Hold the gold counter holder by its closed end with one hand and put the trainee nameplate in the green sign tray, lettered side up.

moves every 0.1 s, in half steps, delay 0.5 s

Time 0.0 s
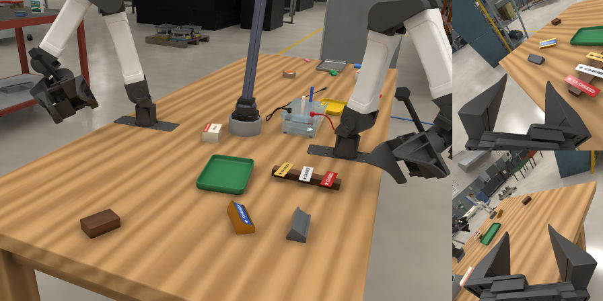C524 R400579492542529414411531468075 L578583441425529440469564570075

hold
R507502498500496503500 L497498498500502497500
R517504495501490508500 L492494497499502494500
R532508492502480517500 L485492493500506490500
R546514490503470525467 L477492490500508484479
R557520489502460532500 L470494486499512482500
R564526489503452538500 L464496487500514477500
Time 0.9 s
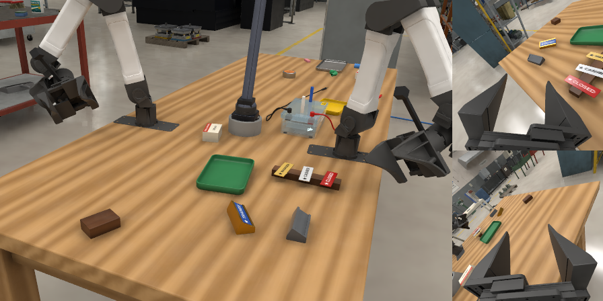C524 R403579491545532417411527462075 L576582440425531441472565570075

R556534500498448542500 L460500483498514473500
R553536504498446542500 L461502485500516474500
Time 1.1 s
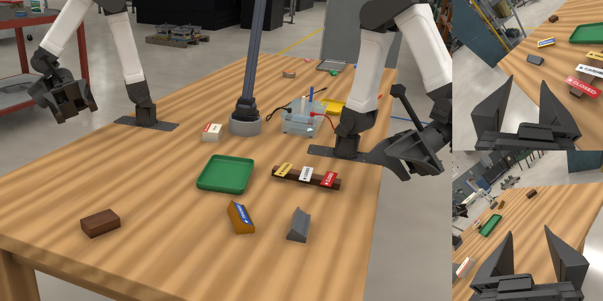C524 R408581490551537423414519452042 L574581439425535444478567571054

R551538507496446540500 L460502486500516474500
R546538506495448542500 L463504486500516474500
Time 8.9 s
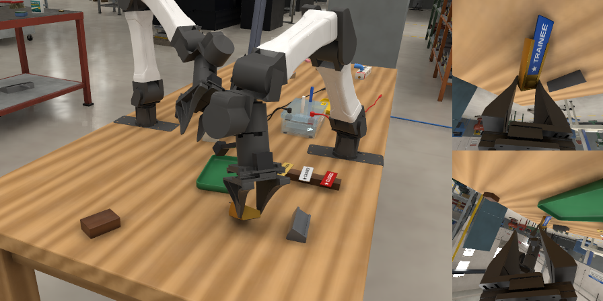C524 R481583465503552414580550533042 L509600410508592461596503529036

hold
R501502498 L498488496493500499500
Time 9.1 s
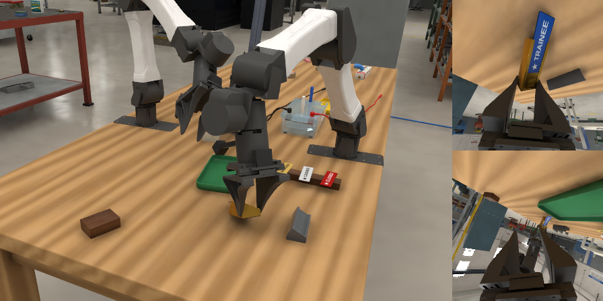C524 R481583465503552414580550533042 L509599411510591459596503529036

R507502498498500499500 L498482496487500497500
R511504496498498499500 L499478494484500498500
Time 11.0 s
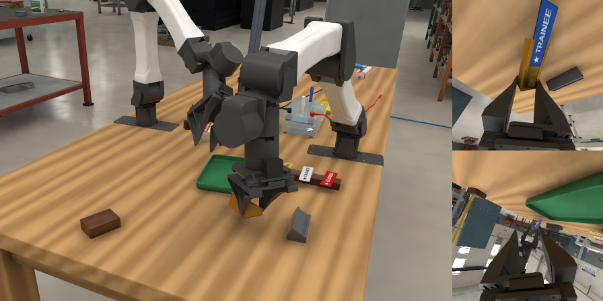C524 R490588462509549413579550536042 L510596411501598482594505533036

R511504496498498499500 L496502528
R507502498
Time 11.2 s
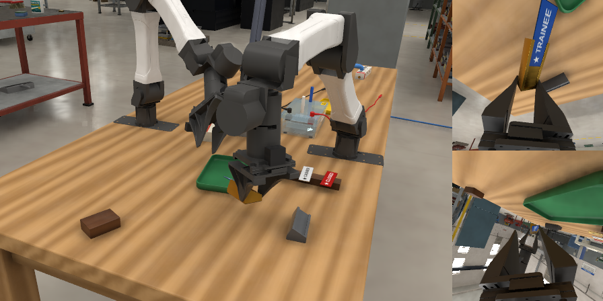C524 R491589461510549413578550537042 L509593419500599484592507540036

hold
hold
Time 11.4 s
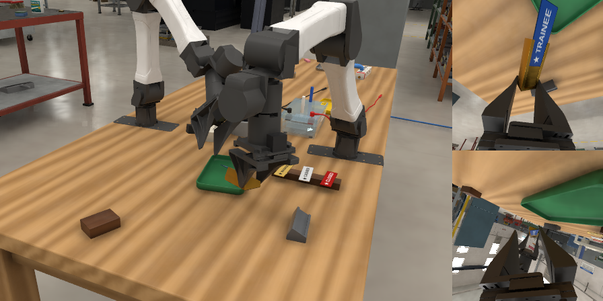C524 R492590461511548413578550537042 L509591427498599486589508546036

R501500498
hold
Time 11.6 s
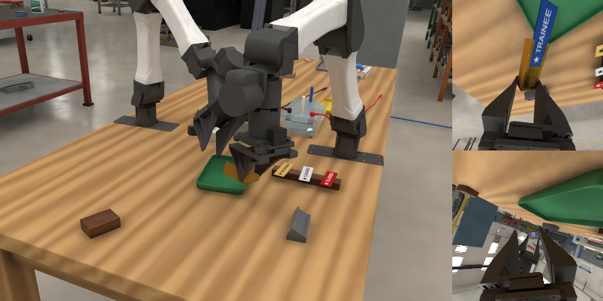C524 R493591461511548413578550538042 L509591430498599486587509548036

R504500498
R510500490
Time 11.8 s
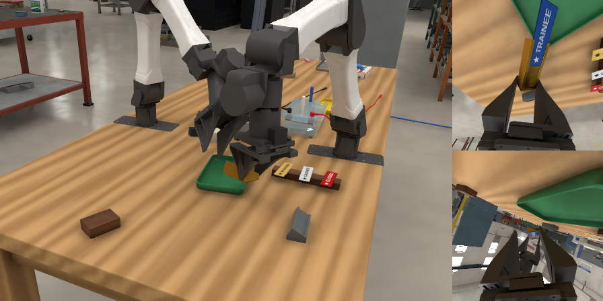C524 R494591461512548413578550538042 L509592431498599486587509549036

R518500481501502498500
R525500474501502496500
R528502471502502497500
R523502470502502497500
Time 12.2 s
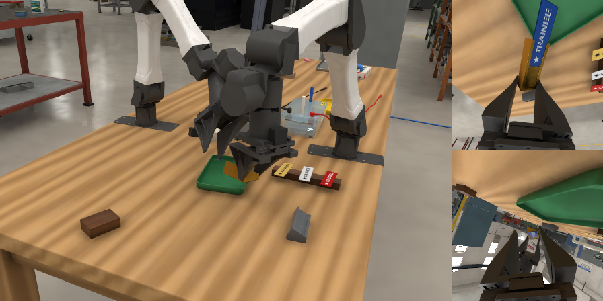C524 R494591460512548413578550538042 L509592431498599486587509549036

R519500472
R513500480500500497500
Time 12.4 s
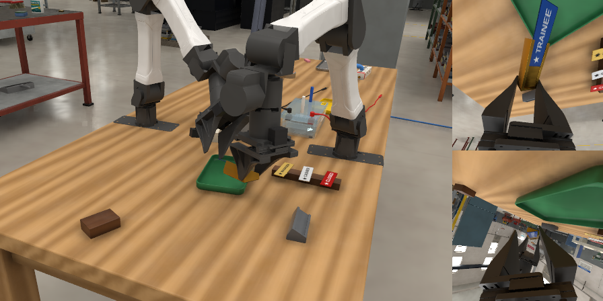C524 R495591459511548413578550538042 L509592431498599486587509549036

R511500486
hold
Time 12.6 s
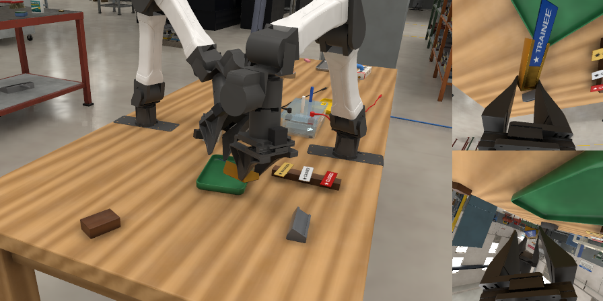C524 R498591456511548413579549537042 L509592431498599486587509549036

R504500495
hold
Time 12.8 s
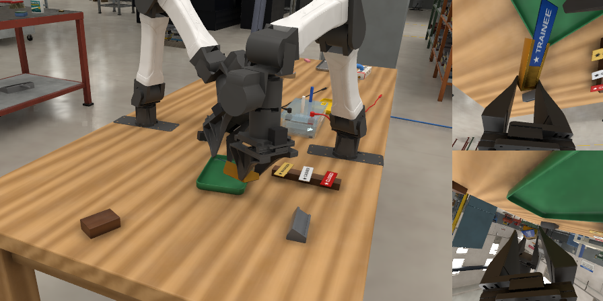C524 R500591453511548413580548537042 L509592431498599486587509549036

R500500500500500500497
R500500500500500500496
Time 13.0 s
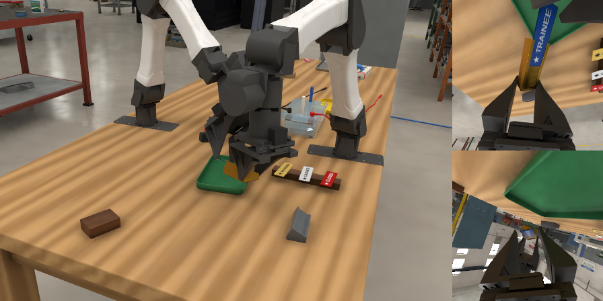C524 R501591452512548413580547537042 L509592431498599486587509549036

R500500500500500500497
hold
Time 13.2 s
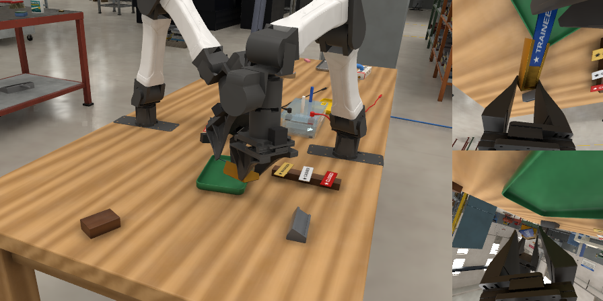C524 R501591451512548413580547537042 L509592431498599486587509549036

R498500499500500500497
hold
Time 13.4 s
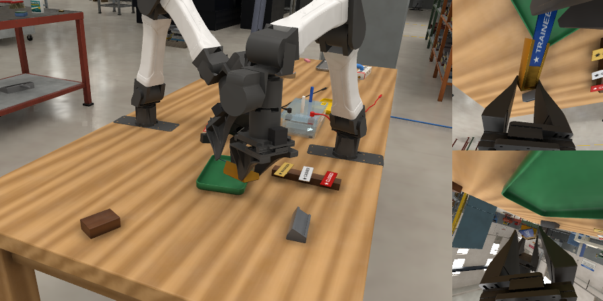C524 R501591451512548413580547537039 L509592431498599486587509549036

R500500500500500500497
hold
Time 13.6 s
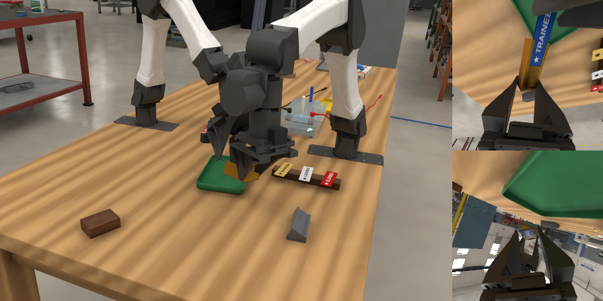C524 R501591452512548413580547537036 L509592431498599486587509549036

R500500500500500500497
hold
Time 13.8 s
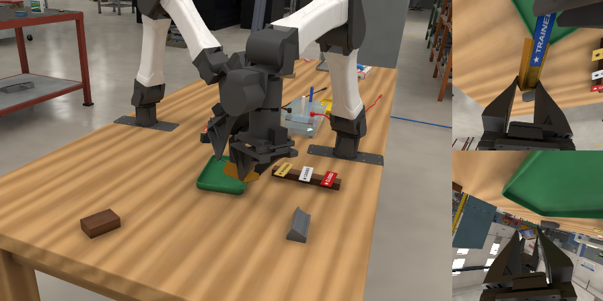C524 R501591451512548413580547537033 L509592431498599486587509549036

R501500498500498500497
hold
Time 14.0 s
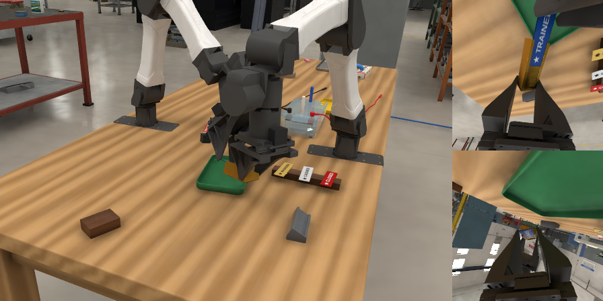C524 R501591451512548413580547537030 L509592431498599486587509549036

R502502501500498500497
hold
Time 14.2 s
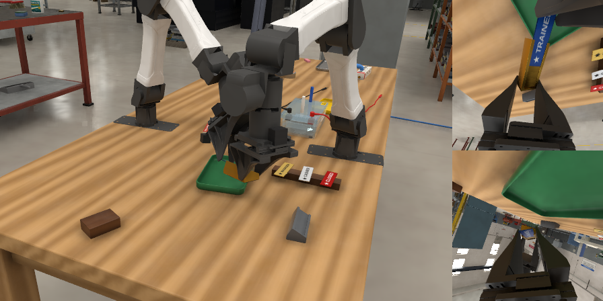C524 R501591452512548413580547537027 L509592431498599486587509549036

hold
hold
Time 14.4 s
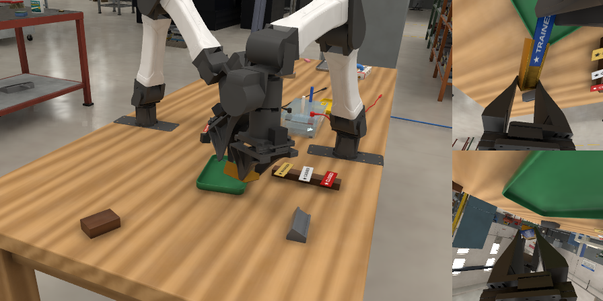C524 R501591451512548413580548537025 L509592431498599486587508549036

R497502508
R490504515
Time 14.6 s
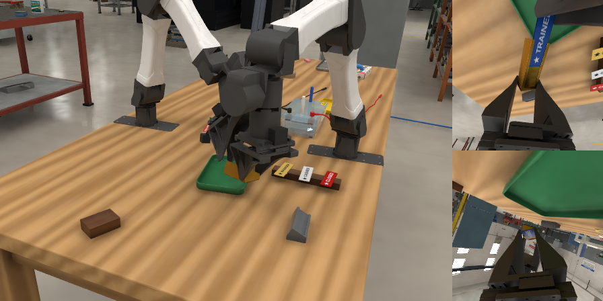C524 R501591451512547413580548537024 L509592431498599486587508549036

R479508527
R473514537 L496496499
R469516542
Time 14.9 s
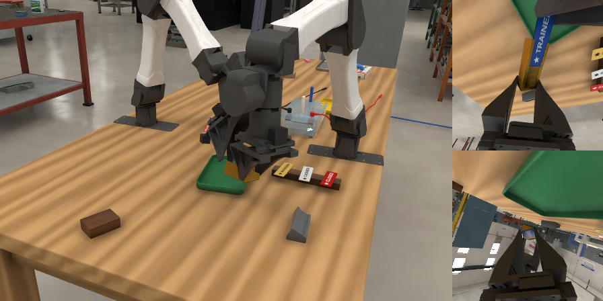C524 R501591451512547413580548537024 L509592431498599486587508549036

R471514541503500500496 L498494496
R482508536511500496508 L496492486497504500500
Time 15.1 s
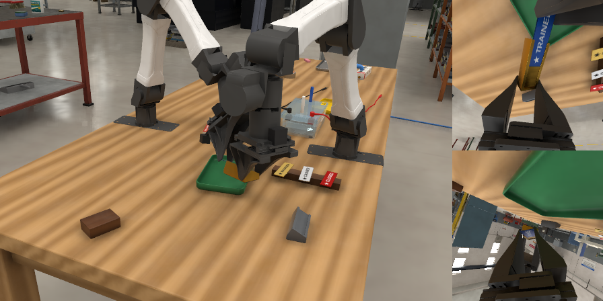C524 R501591452512547413580547537024 L509592432498599486587509549036

R495502529519498489500 L494490472492512497500
R505502522526498483500 L495496458489520494500
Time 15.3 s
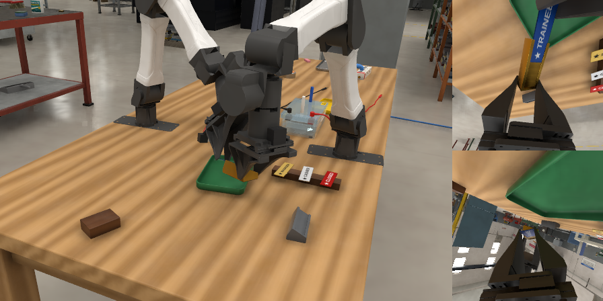C524 R498592455513547413580547537024 L508592432497599487587509549036

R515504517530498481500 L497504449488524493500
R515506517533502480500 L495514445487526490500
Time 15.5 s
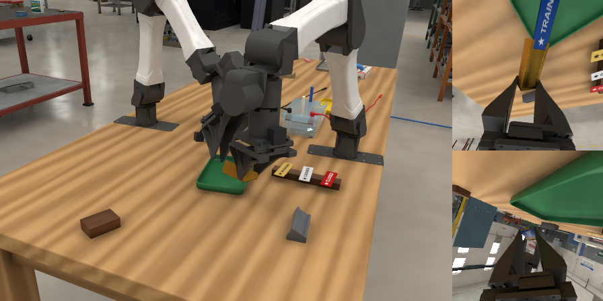C524 R496593459513547413580547537024 L508592432497599487587509549036

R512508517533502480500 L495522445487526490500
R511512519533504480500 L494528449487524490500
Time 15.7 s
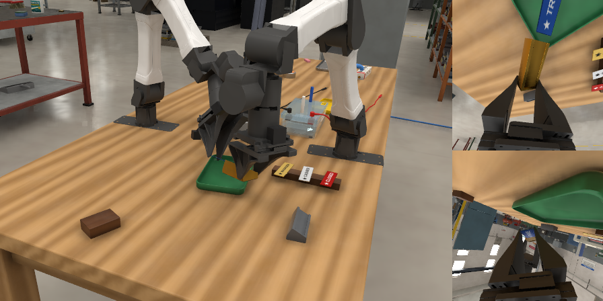C524 R495593462514551415581543540024 L508591429498599485588509546036

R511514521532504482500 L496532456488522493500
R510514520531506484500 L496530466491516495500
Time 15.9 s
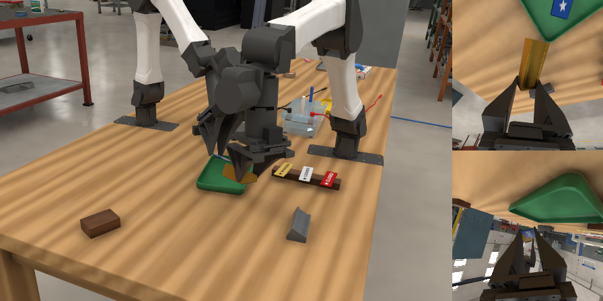C524 R496593463518556419583536543024 L508591426499598482591509541036

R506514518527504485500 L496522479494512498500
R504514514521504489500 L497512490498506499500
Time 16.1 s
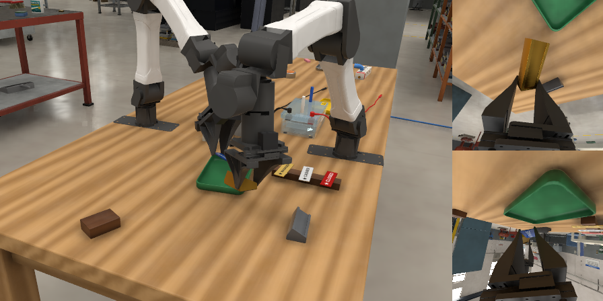C524 R498594465522565427585523547024 L507594419501597476595506530036

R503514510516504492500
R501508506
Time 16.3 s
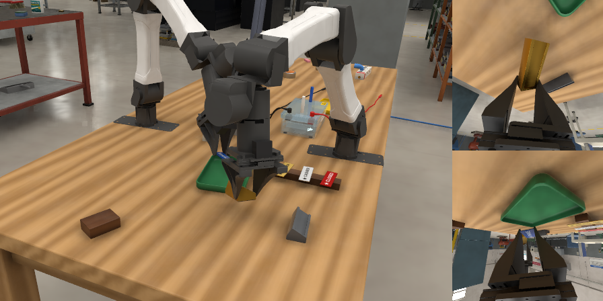C524 R499595467526571434587513547024 L507597415502596472597505523036

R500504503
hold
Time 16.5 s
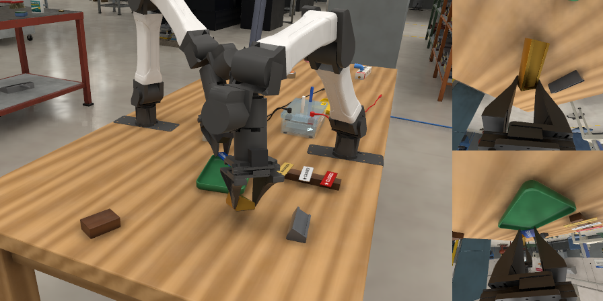C524 R499596468528575440588504547024 L507599413502595470598504519036

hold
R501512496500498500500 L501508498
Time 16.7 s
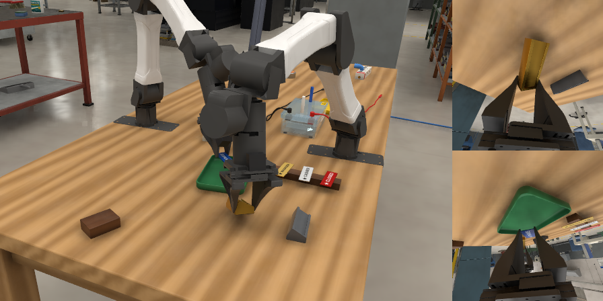C524 R500598469530577444589499546024 L507600412502595470598504518036

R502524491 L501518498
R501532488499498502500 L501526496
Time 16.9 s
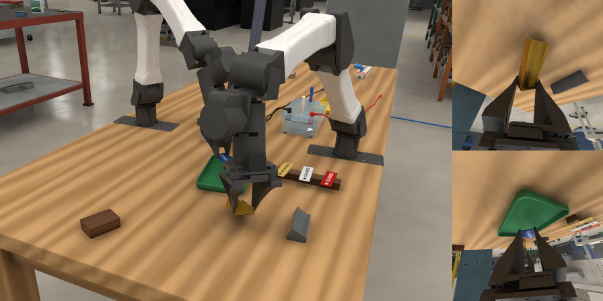C524 R500598470530578445589498546024 L507600412502595470598504518036

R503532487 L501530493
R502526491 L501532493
